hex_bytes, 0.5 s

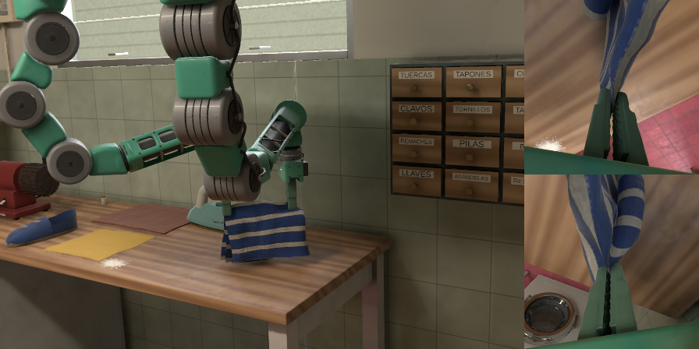R 58 436 1619, 1 100 0, -14 0 99, 3. L -113 439 1599, 1 100 1, 14 1 -99, 6. Base. Camera 579, -1 20 98, 100 5 0

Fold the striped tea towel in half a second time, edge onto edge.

9BA52179D7FE809A38F0E65996A7907F27FEA32FF1800800800
